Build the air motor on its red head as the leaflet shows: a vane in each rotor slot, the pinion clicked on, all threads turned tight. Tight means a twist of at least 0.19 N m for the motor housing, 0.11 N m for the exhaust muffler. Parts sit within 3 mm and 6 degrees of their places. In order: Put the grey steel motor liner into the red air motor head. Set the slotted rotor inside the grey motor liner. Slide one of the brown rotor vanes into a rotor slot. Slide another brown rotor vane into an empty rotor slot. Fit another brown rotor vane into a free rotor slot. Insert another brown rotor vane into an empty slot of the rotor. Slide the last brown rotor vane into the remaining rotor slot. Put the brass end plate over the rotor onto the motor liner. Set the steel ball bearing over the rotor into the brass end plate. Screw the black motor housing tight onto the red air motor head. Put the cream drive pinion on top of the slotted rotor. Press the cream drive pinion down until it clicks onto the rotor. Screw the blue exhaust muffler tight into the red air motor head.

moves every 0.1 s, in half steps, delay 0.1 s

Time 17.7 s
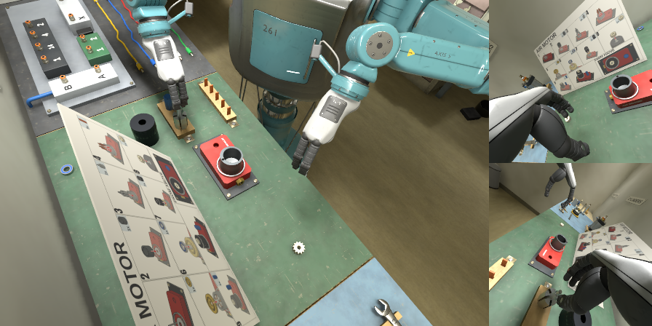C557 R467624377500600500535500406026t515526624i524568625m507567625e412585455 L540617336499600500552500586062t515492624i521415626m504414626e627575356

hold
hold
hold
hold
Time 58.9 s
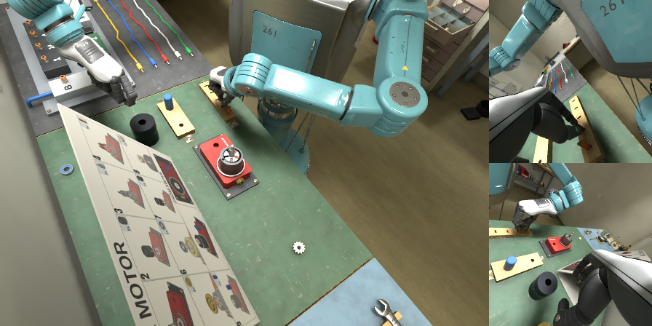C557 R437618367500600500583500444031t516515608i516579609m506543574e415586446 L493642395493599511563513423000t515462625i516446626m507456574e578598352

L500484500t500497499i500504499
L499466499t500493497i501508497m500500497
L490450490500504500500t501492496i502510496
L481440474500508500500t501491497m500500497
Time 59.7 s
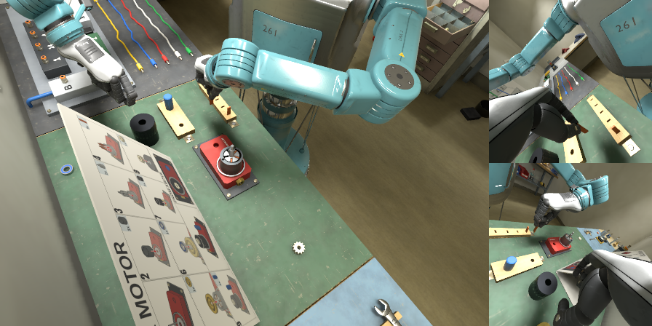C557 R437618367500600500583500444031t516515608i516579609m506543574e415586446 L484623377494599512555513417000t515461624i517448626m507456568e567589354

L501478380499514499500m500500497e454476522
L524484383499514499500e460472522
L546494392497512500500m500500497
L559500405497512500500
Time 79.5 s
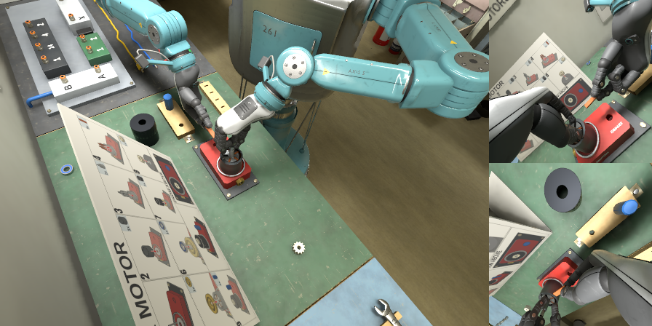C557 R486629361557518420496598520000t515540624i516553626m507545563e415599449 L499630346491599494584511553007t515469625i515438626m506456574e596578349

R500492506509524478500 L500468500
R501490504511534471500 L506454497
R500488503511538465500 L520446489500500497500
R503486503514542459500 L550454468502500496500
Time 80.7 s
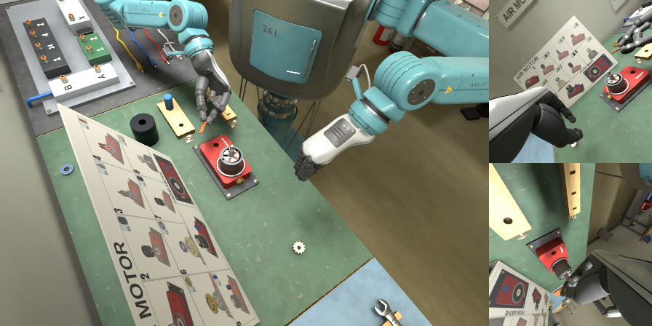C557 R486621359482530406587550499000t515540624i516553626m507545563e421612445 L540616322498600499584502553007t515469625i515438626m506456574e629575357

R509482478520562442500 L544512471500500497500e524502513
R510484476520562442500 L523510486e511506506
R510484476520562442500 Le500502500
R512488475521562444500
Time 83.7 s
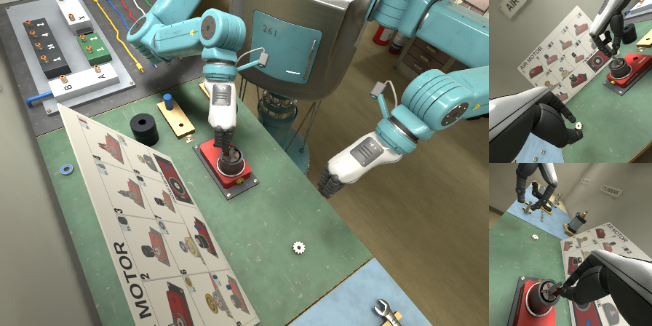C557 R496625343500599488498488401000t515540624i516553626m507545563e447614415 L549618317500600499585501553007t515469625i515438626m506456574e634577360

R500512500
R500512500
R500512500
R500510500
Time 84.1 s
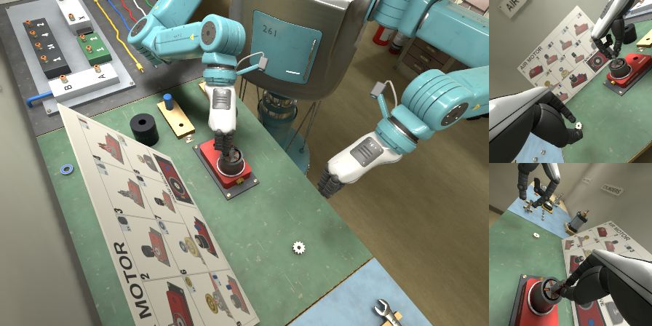C557 R496628343500599488498488401000t515540624i516553626m507545563e447616416 L549618317500600499585501553007t515469625i515438626m506456574e634577360

R500508500
hold
hold
hold
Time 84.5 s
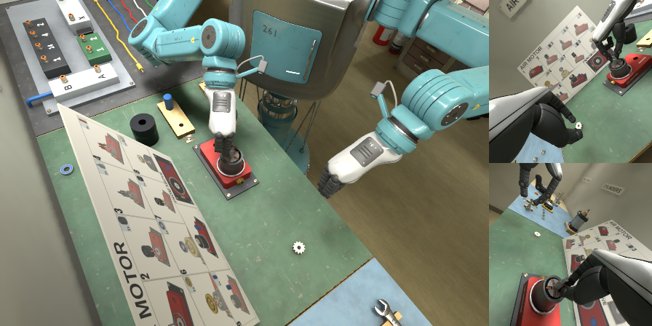C557 R497629343500599488498488401000t515540624i516553626m507545563e447617417 L549618317500600499585501553007t515469625i515438626m506456574e634577360

Rt501505499i501495499
R500498500t500499500i500499500
Ri500501500
R500496500t500499500i500501500
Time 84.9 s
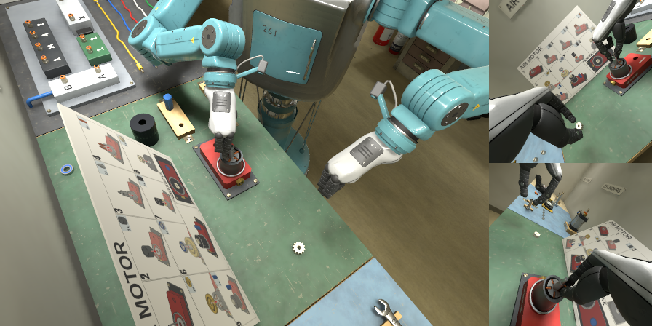C557 R496629343500599488498488401000t515538625i516554626m507545563e447616417 L549618317500600499585501553007t515469625i515438626m506456574e634577360

Rt500499500i500503500
R500498500t500497500
R500498500t500493499i499507499m500499504
Rt500495500
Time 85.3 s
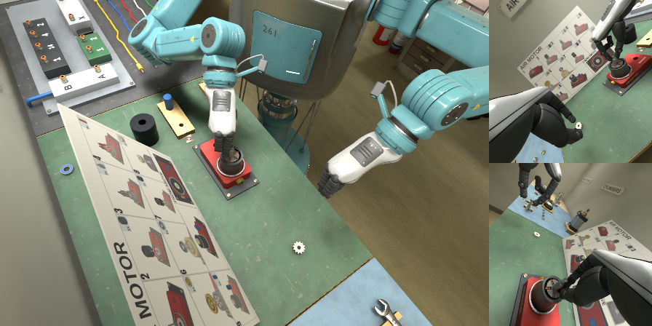C557 R496628343500599488498488401000t515537625i516556626m507545563e447616416 L549618317500600499585501553007t515469625i515438626m506456574e634577360

Rm500499508
hold
R500498500m500501504
R500488500m500500502
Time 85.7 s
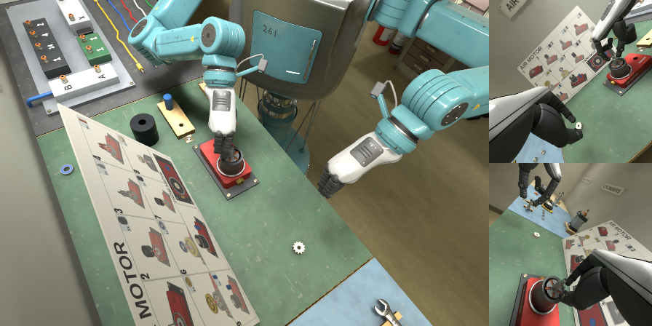C557 R496628343500599488498488401006t515532625i515562625m507543571e447616416 L549618317500600499585501553007t515469625i515438626m506456574e634577360

R500478500m500500502
R500472500i500499500
R500472500m500500502
R500482500
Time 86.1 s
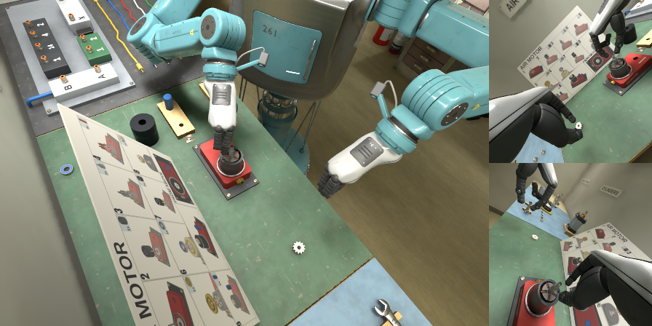C557 R496623343500599488498488401006t515532625i515562625m507543573e447614415 L549618317500600499585501553007t515469625i515438626m506456574e634577360

hold
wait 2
Rt500498500i499502501
Rt500489502i499513503
Rt500474502i499528502
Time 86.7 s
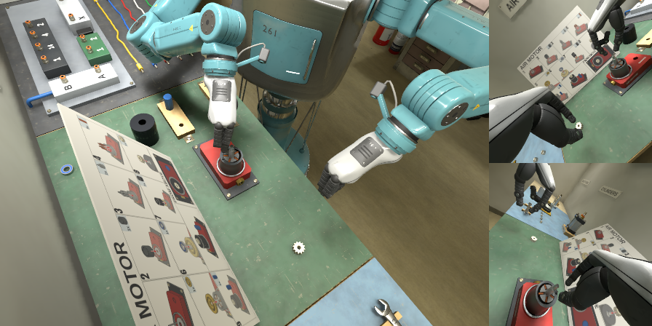C557 R496622343500599488498488401011t515529625i515566627m507543574e448613414 L549618317500600499585501553007t515469625i515438626m506456574e634577360

Rt500464499i499536498
Rt501467496i501530495
hold
hold
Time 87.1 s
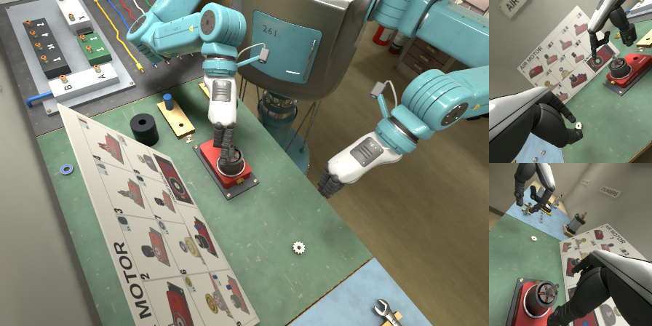C557 R496622343500599488498488401064t515493624i515601625m507543574e448613414 L549618317500600499585501553007t515469625i515438626m506456574e634577360

hold
Rt500499500i500504499
hold
hold
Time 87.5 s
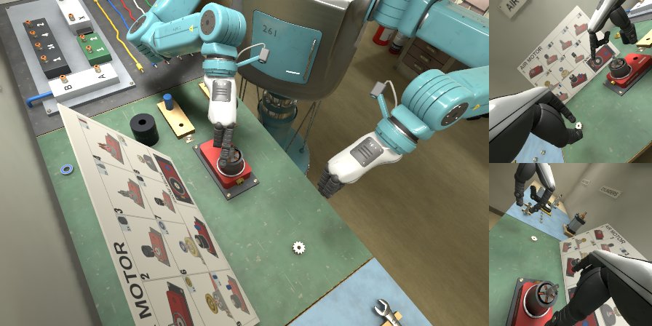C557 R496622343500599488498488401071t515488623i515605624m507543574e448613414 L549618317500600499585501553007t515469625i515438626m506456574e634577360

hold
R493484507500498500500t500505501i500499500
R480468519501492499500t500511502i500494502
R450474546503480500500t500515501i500489502
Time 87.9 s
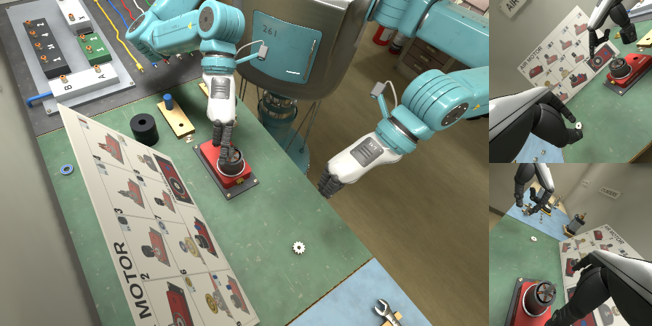C557 R495620344501599488499488401068t516491624i515604624m507543574e447612415 L549618317500600499585501553007t515469625i515438626m506456574e634577360

R418492568504470502500t500513497i500485499
R397508571506466500500t500510492i500489496
R388516566506464500500t500510485i500491490
R383524554506462500500t500508487i500490485
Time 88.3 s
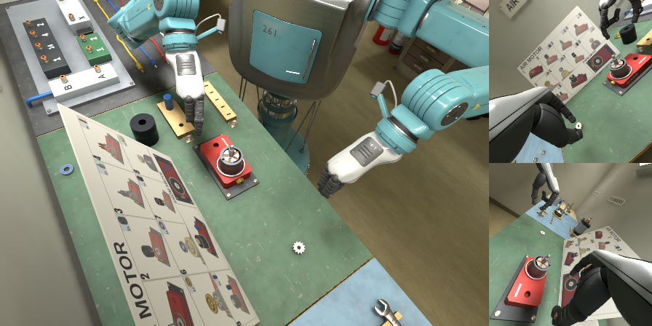C557 R477618358503600491521490403042t516508619i515588623m507543574e433613427 L548618317500600499585501553007t515469625i515438626m506456574e634577360

R379530544507462502500t500504500i500496497
R375536529506464503500t500500499i500501499
R375540514506464503500t500500497i500501499
R377548502504464504500t499503495i500496496m500500499
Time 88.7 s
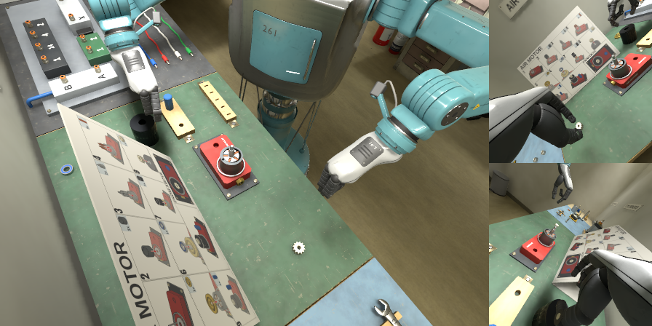C557 R448626366503600496550495413034t516514611i515582614m507543574e420613449 L549618317500600499585501553007t515469625i515438626m506456574e634577360

R380554490504464504500t500505497i501493497m500500497
R390562484504464504500t500499500i500500499m499500500
R406570480503466506500t500499501i500501500
R437566483501472504500t500498499i500502497m500500502
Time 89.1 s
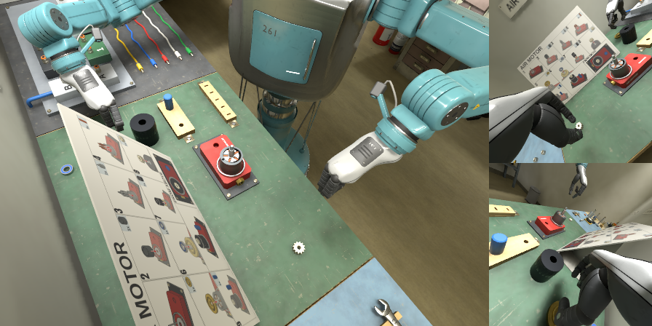C557 R427637364503600499568498427030t516516609i516578611m506543573e420612447 L549618317500600499585501553007t515469625i515438626m506456574e634577360

R468554489501480504500t500500501i500500499
R487530495501490504500t500503500i500497499m500500498
Rt500499499i500500499m500500501
Rm500500501
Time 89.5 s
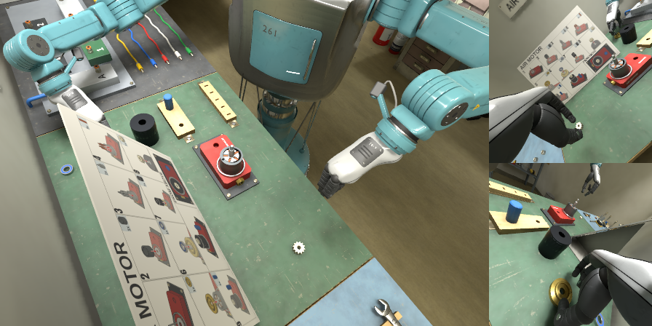C557 R420647362501600500577499436029t515517609i516577610m506543573e423611440 L549618317500600499585501553007t515469625i515438626m506456574e634577360

Rt500498499m500500501
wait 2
Lt500501500i500498500m500500501
Lt500510502i500487502m499499512
Lt500525502i502473502m498490532
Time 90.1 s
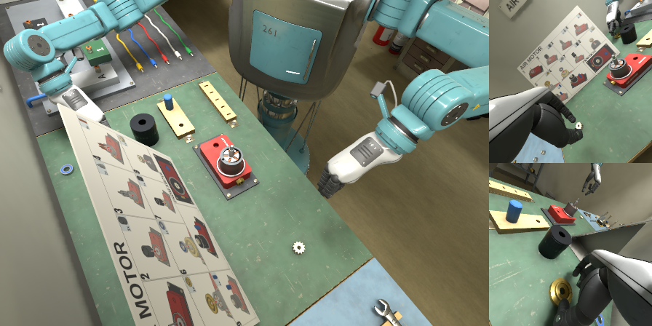C557 R420647362501600500577500436031t515515608i516579609m506543574e423611440 L549618317500600499585501553008t515469625i515437626m506456575e634577360

Lt500536499i504467499m498462546
Lt500533496i508471496m501440536
Li507482496m502455516
Lm502473502
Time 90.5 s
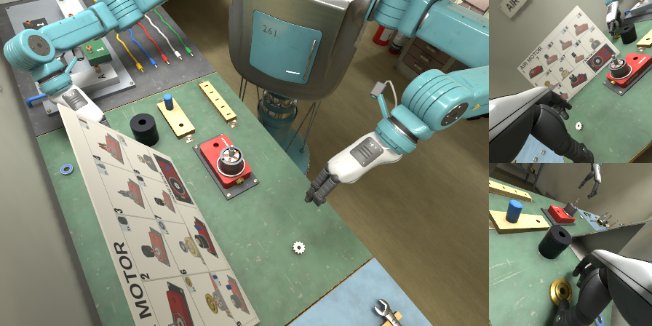C557 R420647362500600500577500436031t515515608i516579609m506543574e423611440 L549618317500600499585501553093t515509624i522397625m506404626e634577360

Lm501490499
Lm500494500
hold
hold
hold
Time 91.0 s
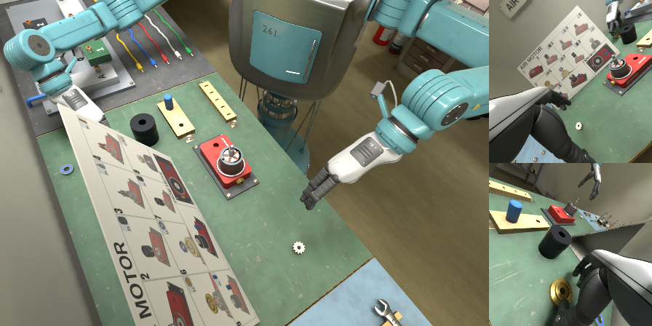C557 R420647362500600500577500436031t515515608i516579609m506543574e423611440 L549618317500600499585501553096t515512623i524394624m506393625e634577360

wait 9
R499508499
R500516497
R500522497
R499522499500498503500
R499520499
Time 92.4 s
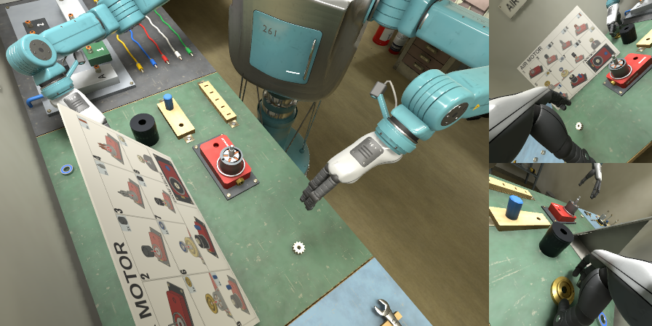C557 R420649362501600500577500436031t515515608i516579609m506543574e424612439 L549618317500600499585501553096t515512623i524394624m506393625e634577360

R500516500500500500500
hold
hold
hold
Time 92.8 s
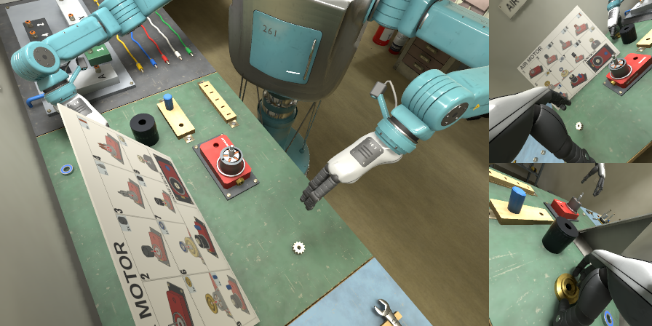C557 R420653362500600500577500436031t515515608i516579609m506543574e424613439 L549618317500600499585501553096t515512623i524394624m506393625e634577360

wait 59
Ri500500499
Rt501505498i501496499
Ri501495499
hold
Ri501495499
Rt500509498i501489496m500500497
Rt500515496i502483494
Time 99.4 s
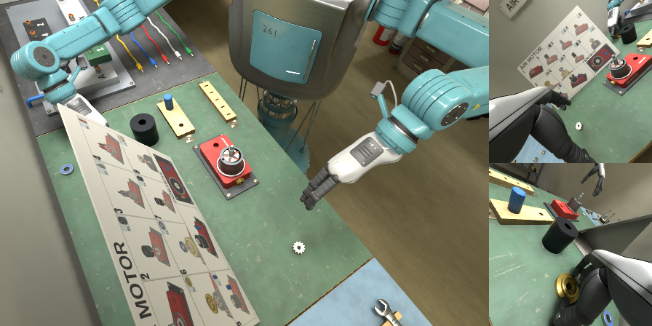C557 R420653362500600500577500436028t517517607i516577608m506543574e424613439 L549618317500600499585501553096t515512623i524394624m506393625e634577360

Rt501517495i503482493m500500497
Rm500500497
R500502500m500500497
Rm500500497
